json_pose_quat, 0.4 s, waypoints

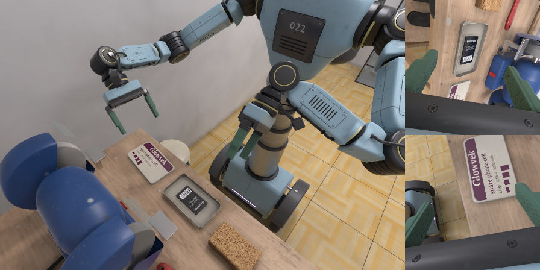R 556 -240 963, 7 71 -70, 99 -10 0, 108. L 482 86 1012, 70 1 -71, 71 -1 70, 89. Camera 801 252 1448, -51 -46 -73, -68 74 1
{"right": {"position": [0.556, -0.240, 0.963], "rotation": [0.259, -0.686, -0.617, -0.287], "gripper": 0.108}, "left": {"position": [0.482, 0.086, 1.012], "rotation": [0.263, 0.655, 0.654, 0.272], "gripper": 0.089}}

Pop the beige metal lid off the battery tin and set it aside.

{"right": {"position": [0.510, -0.250, 1.008], "rotation": [0.261, -0.685, -0.616, -0.287]}}
